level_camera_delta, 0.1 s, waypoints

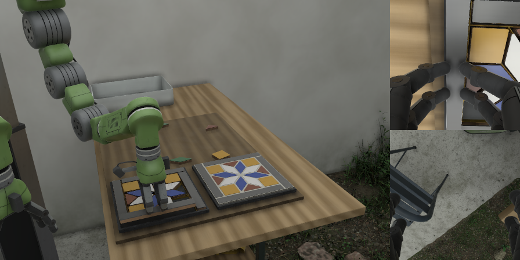R -379 493 568, 0 100 0, 49 0 87, 126, tips 18 -74 147, 18 74 147, -18 74 147, -18 -74 147. L -131 566 788, 0 100 0, -31 0 95, 9, tips 19 12 145, 18 -13 145, -18 -13 145, -18 14 146. Base. Camera 630, -2 41 91, 100 5 0

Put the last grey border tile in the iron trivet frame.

R500500501500500500500 L499512500500501500491t500493497i500512495m500513494r500486494 B500501500
